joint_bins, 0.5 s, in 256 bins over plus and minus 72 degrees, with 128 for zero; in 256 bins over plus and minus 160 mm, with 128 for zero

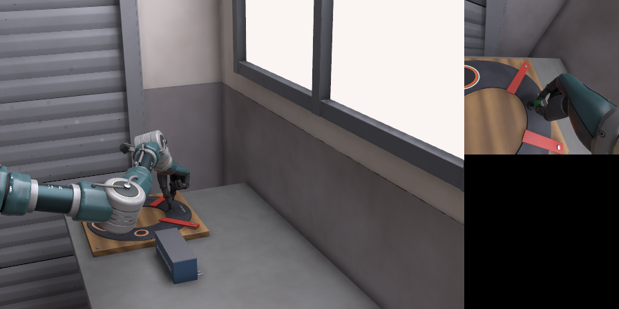R joints 71 5 -73 71 50 -64 29, 630 172 66, 0 0 -100, 81 58 0, 0, tips 13 35 124, 18 56 126, 7 44 72, -10 41 65, -21 39 58. Torso joints 633. Base. Camera 66 -1438 783, 41 85 -33, 90 -43 -2

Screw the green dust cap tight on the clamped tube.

128 128 128 128 128 128 128 17 126 114 131 125 142 132 128 128 128 128 128 128 128 128 128 128 128 128 128
